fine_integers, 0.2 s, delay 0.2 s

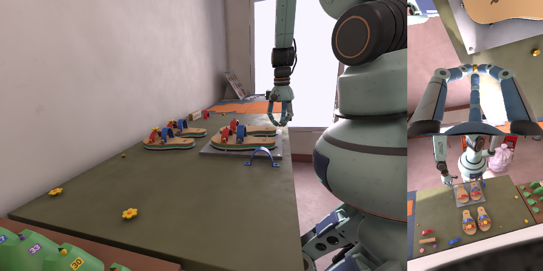R 146 -299 33, 0 0 -100, 68 -73 0, 11, tips 0 -14 146, 12 8 146, -11 6 145. Base. Camera 161 571 254, 33 -90 -29, -94 -32 -8
14647,-29933,3296,29187,11539,12,1134,0,-1428,14601,1193,788,14642,-1075,626,14510,0,0,0

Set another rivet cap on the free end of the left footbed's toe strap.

20470,-23864,6179,28572,12945,-21,799,0,-1205,14511,1002,493,14529,-1144,656,14527,1,-2,-1
